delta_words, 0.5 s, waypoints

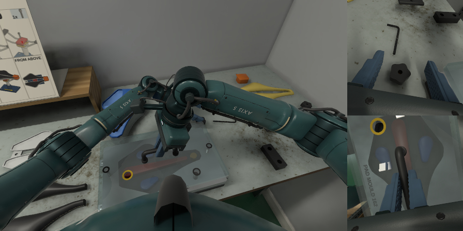R -39 389 237, -33 94 -10, -26 1 97, 12. L 95 442 430, 87 48 -8, -9 0 -100, 63. Base. Head 0 47. Camera 1331, 0 73 68, 100 0 0

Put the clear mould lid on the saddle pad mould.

R down 8 tipaway 0 close 12 L right 0 ccw 1 B500500500 E499500
